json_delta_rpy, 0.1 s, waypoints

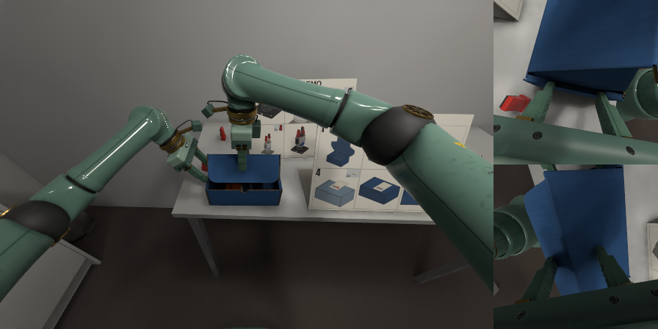R 511 12 169, -5 0 -100, 100 -2 -5, 58. L 536 132 93, 0 -54 -84, -100 0 0, 59. Base. Head 0 45. Camera 140 0 512, 71 0 -70, 0 -100 0

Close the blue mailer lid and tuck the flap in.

{"right": {"position": {"x": 2.1, "y": -0.1, "z": -8.5}, "rotation": {"roll": 0.0, "pitch": -2.6, "yaw": 0.0}, "grip": 0.52}, "left": {"position": {"x": 0.4, "y": 0.6, "z": -8.1}, "rotation": {"roll": 0.8, "pitch": 0.0, "yaw": -0.8}}, "base": {"forward": 0.0, "left": 0.5, "turn_left": 0.0}, "head": {"pan": -0.3, "tilt": 0.0}}
